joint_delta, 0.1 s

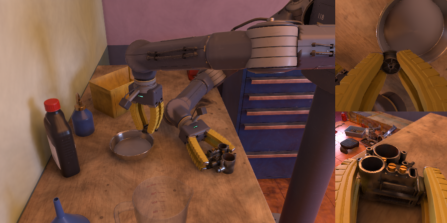R joints 50 13 -65 76 -79 72 -100, 519 164 925, -37 89 -26, 92 39 1, 87. L joints 97 9 -112 62 -100 89 -106, 721 45 995, 0 -1 -100, 77 -63 0, 17. Camera 802 803 1495, -16 -85 -50, -98 20 -1

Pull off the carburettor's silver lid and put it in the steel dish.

R500499499497500502503490 L471434490361514513372486
